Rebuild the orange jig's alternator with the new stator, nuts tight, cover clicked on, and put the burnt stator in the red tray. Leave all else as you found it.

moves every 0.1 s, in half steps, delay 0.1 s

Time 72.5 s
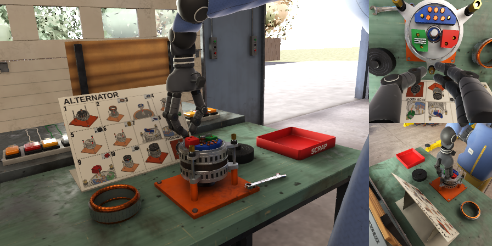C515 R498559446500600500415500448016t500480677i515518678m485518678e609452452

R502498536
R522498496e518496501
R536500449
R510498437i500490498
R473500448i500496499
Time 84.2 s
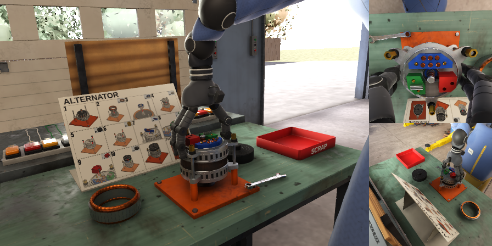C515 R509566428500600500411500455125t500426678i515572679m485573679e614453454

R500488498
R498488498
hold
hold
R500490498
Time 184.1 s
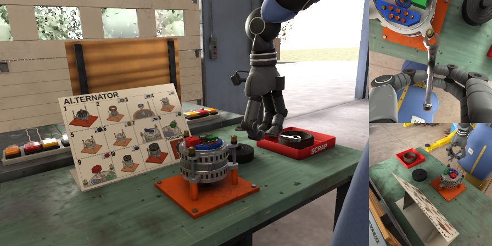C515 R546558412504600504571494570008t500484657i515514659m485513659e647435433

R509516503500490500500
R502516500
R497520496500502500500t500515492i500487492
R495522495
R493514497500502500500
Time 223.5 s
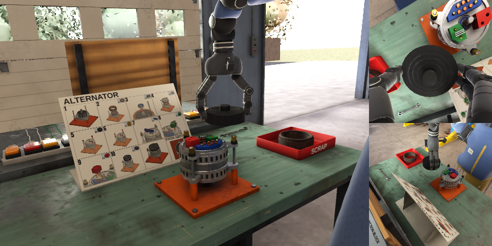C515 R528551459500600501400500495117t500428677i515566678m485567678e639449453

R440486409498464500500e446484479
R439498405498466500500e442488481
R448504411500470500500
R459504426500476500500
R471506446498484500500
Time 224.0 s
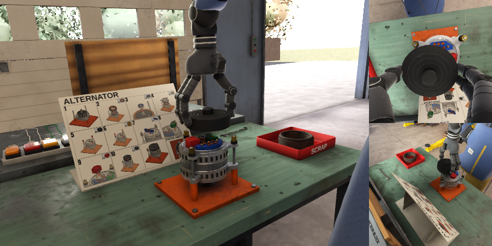C515 R513547436501600501407501464117t500428677i515566678m485567678e624443445

R480506465498490502500
R491502481498494502500
hold
R500498498
hold
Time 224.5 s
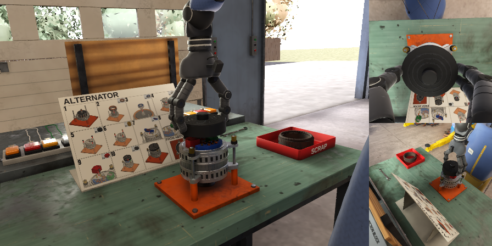C515 R509549428500600500411500455117t500428677i515566678m485567678e619443444

hold
hold
hold
R500500498
hold
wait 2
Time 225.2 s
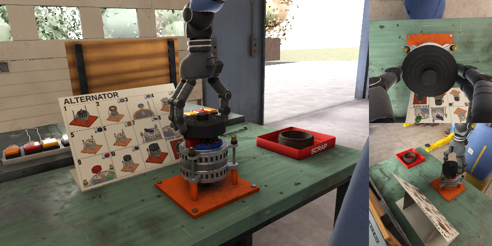C515 R509549428500600500411500455117t500428677i515566678m485567678e619444445

R499514494
R497530492
R497534494e488514514
R497528496e492510512
R499522496e494510511
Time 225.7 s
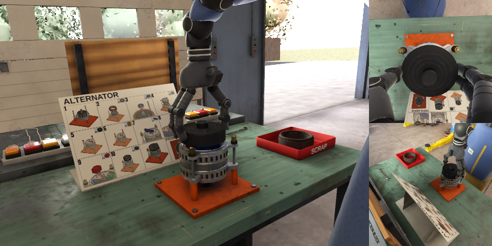C515 R509555427500600500411500455117t500428677i515566678m485567678e617446447

R500518498
R500514498
R499512496
R500518498
R500522498
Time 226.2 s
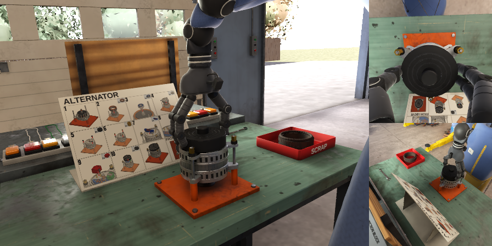C515 R509559427500600500411500455117t500427676i515565678m485567678e616447449

R500522498i500471499
hold
hold
R500512498
R500504498
R500498498
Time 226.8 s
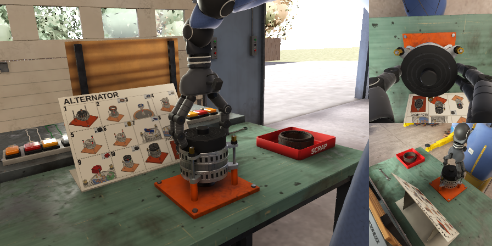C515 R509559427501600500411501455117t500426676i515565678m485566678e615447449

R500492498
R500492498
hold
R500492498
hold
Rt500527502i500479500m500478500
R500494498t500509502i500493501m500493501
R500496498t500499500i500501500m500501500
Rt500498500i500502500m500502500
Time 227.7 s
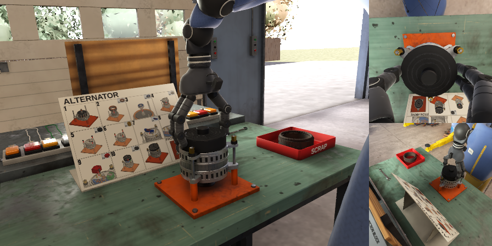C515 R509558427501600500411501455119t500425676i515566678m485567678e615447449

R500492498t500497500i500503500m500503500
R500478498t500496500i500503500m500503500
R499462496t500492500i500514500m500512500e511484482
R501440496t500492501i500516500m500516500e515474469
R507422493i500514500e522468464
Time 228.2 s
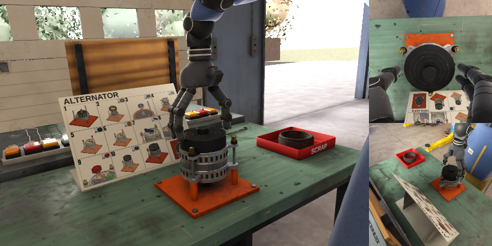C515 R509553427500600500411500455136t500418676i515576678m485576678e617445447

R522420484t500496500e535470466
R539422477t500498500m500501500e547470466
R552426471t500499500e557472468
R557430468e559474468
R548446474
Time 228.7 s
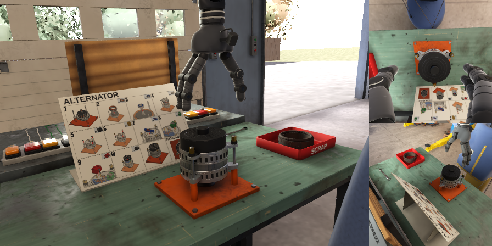C515 R516534423499600500411499455151t500412677i515586678m485586678e629437437

R531462480
R514480489
hold
R499498496
hold
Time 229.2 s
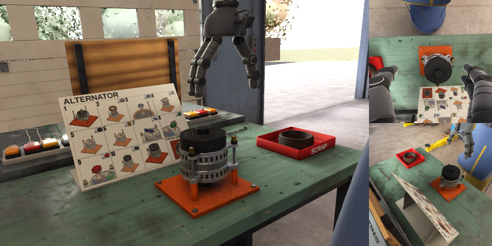C515 R524525419500600500411500455151t500412677i515586678m485586678e637434433

hold
hold
hold
hold
hold
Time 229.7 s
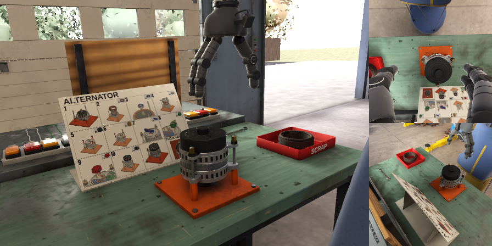C515 R524525419500600500411500455151t500412677i515586678m485586678e637434433

hold
hold
hold
hold
hold
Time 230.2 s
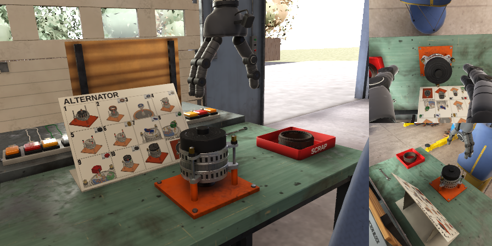C515 R524525419500600500411500455151t500412677i515586678m485586678e637434433

done
